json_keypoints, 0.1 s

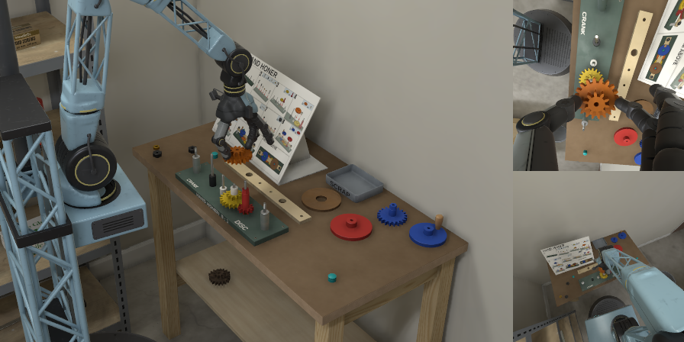R 497 -1 199, 3 -1 -100, 97 25 3, 58, tips 0 -42 175, 30 95 176, 0 40 178, -30 99 175. Base. Camera -333 -1745 1321, 39 76 -53, 89 -46 0
{"arm": {"points": [493.5, -0.8, 318.7, 459.0, -11.2, 197.8, 534.6, 8.2, 199.7], "thumb": [0.0, -41.6, 175.3], "index": [30.3, 95.3, 175.7], "middle": [0.0, 39.7, 178.0], "ring": [-30.3, 98.5, 175.3]}, "base": [0.0, 0.0, 0.000]}

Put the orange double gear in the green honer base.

{"arm": {"points": [473.8, 37.5, 303.6, 445.5, 28.9, 183.1, 506.8, 45.8, 184.3], "thumb": [0.0, -30.1, 172.7], "index": [30.3, 95.1, 175.8], "middle": [0.0, 19.8, 173.2], "ring": [-30.3, 98.4, 175.4]}, "base": [0.2, 0.0, 0.000]}
